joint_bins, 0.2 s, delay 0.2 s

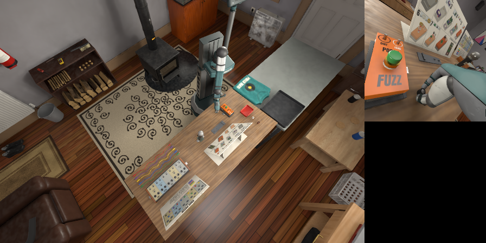R joints 30 33 127 -16 0, 492 -228 18, 0 0 -100, 87 -50 0, 7, tips 16 32 125, 16 64 125, 6 44 74. Torso joints 640. Base. Camera 1134 -807 1551, -41 12 -90, 42 90 -7

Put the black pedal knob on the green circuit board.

128 128 128 128 128 0 128 130 127 129 127 127 128 128 127 128 128 128 128
